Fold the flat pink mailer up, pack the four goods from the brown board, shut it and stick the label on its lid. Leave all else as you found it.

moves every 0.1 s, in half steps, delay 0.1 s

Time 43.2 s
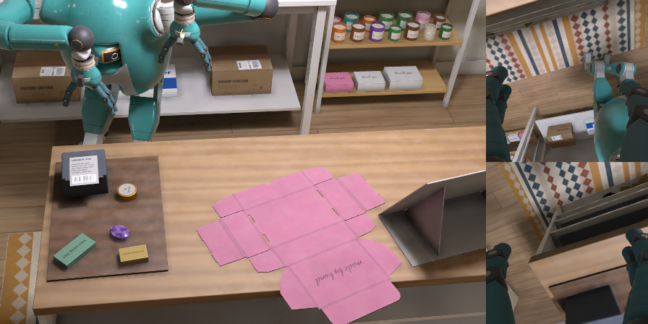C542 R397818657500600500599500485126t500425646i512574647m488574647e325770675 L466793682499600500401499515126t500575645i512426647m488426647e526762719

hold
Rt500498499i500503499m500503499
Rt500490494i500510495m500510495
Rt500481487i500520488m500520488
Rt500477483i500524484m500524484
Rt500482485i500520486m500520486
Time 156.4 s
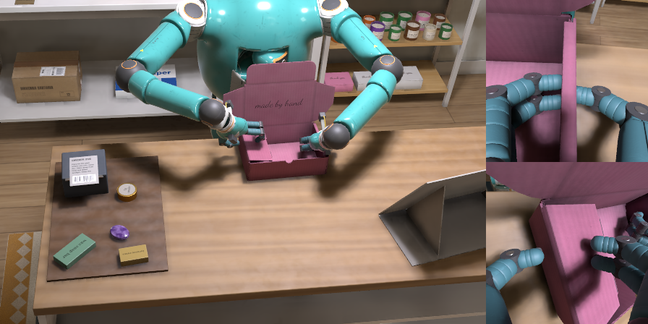C542 R518827633544578545588453494046t500468630i512530631m488533631e432787650 L570838645489571569599499517005t500511628i512490632m488489629e617782665

R508520498506486526500t500506500i500495500
R502520499507486528500t500503500i500495500
R497520499507486528500t500500499i500495500
R497520499506486526500t500499500i500495500
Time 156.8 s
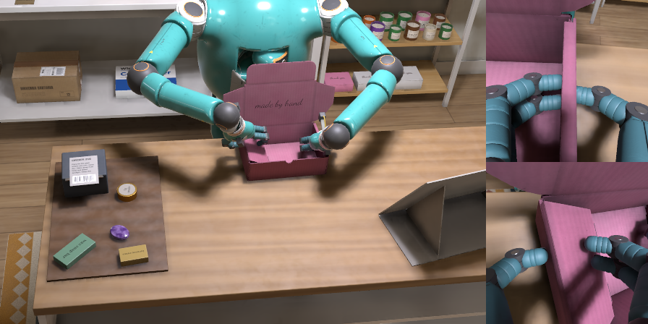C542 R518830634524582552596471502039t500472630i512524631m488533631e444785646 L570838645489571569599498517005t500511628i512490632m488489629e617782665

R496520500506486526500i500495500
R495518498506486526500i500495500
R495518498506484526500t500503499i500498499m500496499
R493518499507484523500i500498499e549486492
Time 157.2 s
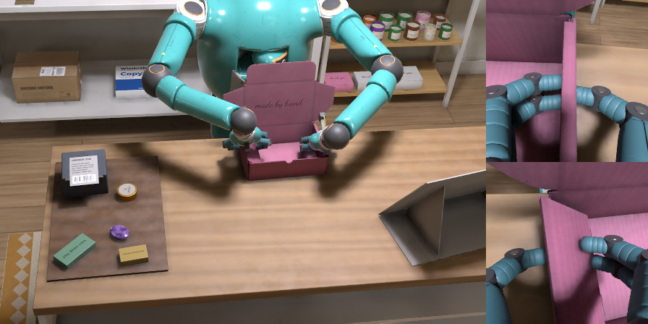C542 R517834634503583556599489511038t500471630i512520631m488532631e455785643 L570838645489571569599499517005t500511628i512489632m488489629e617782665

R493516499508490516500t500503499i500498499e533484495
R494512496508498507500t500502500m500498500e517492499
R491512495510500502500t500502500i500497500m500498500e511500499
R493510495509500500500t500503499i500496499m500497499e508498498
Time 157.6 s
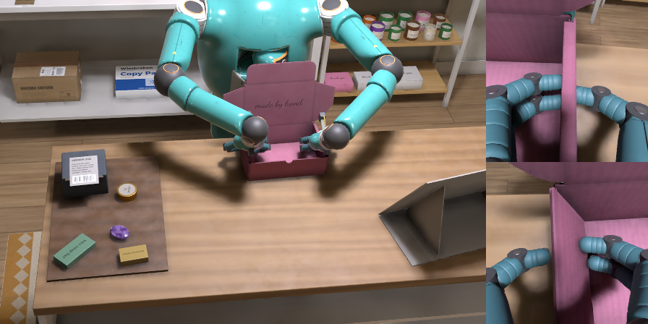C542 R515836635492579561599498516033t500475629i512520630m488529630e460783643 L570838645489571569599499517005t500511628i512489632m488489629e617782665

R496510495507500501500t500503499i500495499e506496499
R496508495503500501500t500504499i500494499m500497500e502494499
Ri500493499m500497500
Rt500503499i500492498m500497500
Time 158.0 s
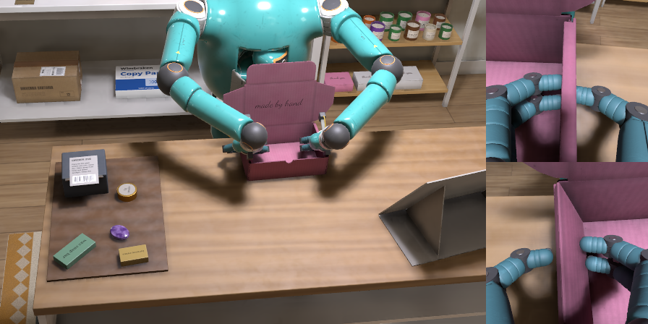C542 R515837634491576564599497517029t500478628i512521630m488526629e461782642 L570838645489571569599499517005t500511628i512489632m488489629e617782665

Rt500503499i500491498m500496499
Rt500504499i500491497m500496499
Ri500490497m500496499
Rt500504499i500490497m500495499
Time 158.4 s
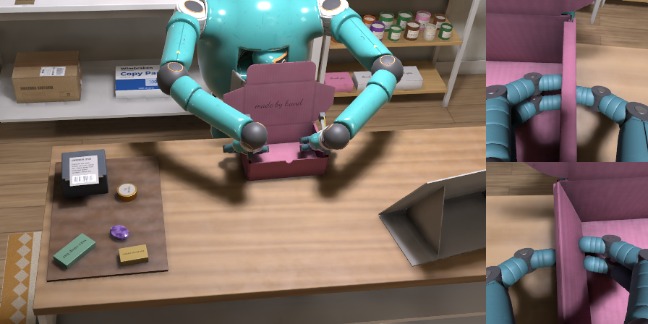C542 R515837634491577564599497517022t500482627i512519630m488524629e461782642 L570838645489571569599499517005t500511628i512489632m488489629e617782665

Rt500503499i500489497m500495499
R494506496t500504499i500489496m500494498
Rt500504499i500488496m500494498
Rt500505498i500487495m500494498
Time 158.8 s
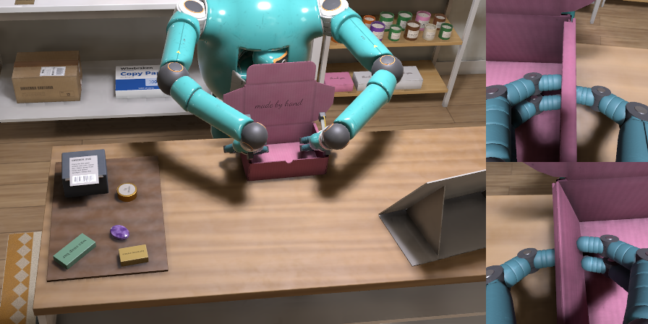C542 R515837634491577564599497517018t500485626i512517631m488521629e461782642 L570838645489571569599499517005t500511628i512489632m488489629e617782665

Rt500505498i500487495m500493498
R496506497t500506498i500486495
Rt500507497i500486494m500493497
R496506497i500485494m500493497
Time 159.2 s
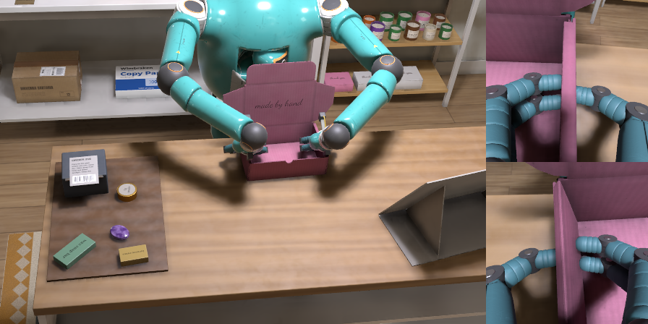C542 R515837634491577564599497517015t500485627i512516631m488519629e461782642 L570838645489571569599499517005t500511628i512489632m488489629e617782665

Rt500508497i500485493m500493497
R496506497i500484493m500492497
Rt500509496i500484492
Rt500510495i500483491m500492496
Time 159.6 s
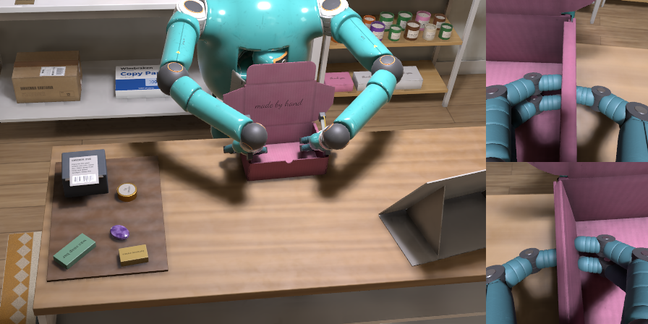C542 R515838634491577564599498516013t500486627i512514632m488517629e461782642 L570838645489571569599499517005t500511628i512489632m488489629e617782665

hold
Rt500511495i500482491m500491496
hold
Rt500512495i500482490m500491496
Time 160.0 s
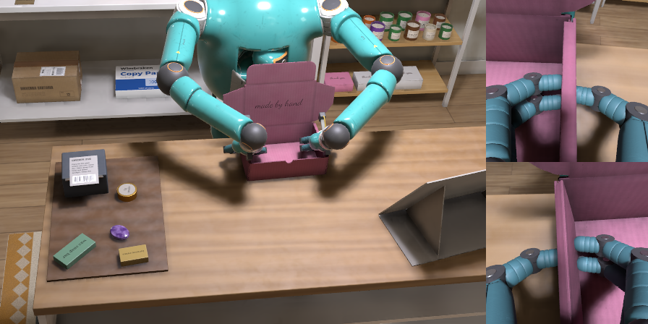C542 R514838634491577564599498516011t500487627i512514632m488516629e461782643 L570838645489571569599499517005t500511628i512489632m488489629e617782665

hold
Rt500512493i500481488m500491495
hold
R500506500503498501500t500510495i500482489m500492496
